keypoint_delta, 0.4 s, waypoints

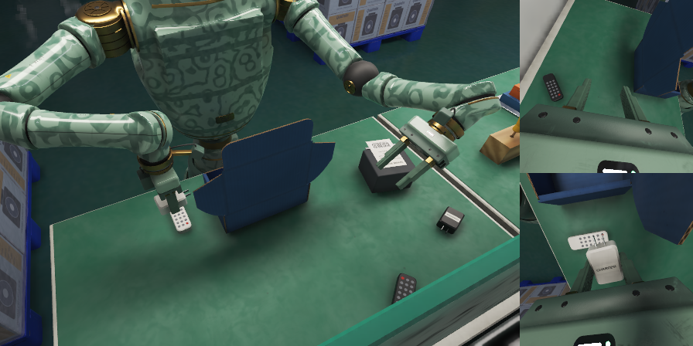R -217 599 472, 0 100 0, 51 0 -86, 45. L 278 515 475, -70 64 -33, -43 1 91, 54. Base. Camera 1536, -1 73 68, 100 1 0

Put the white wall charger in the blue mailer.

R545497554489500473509501527 L500500500500500500501500500 B500500500
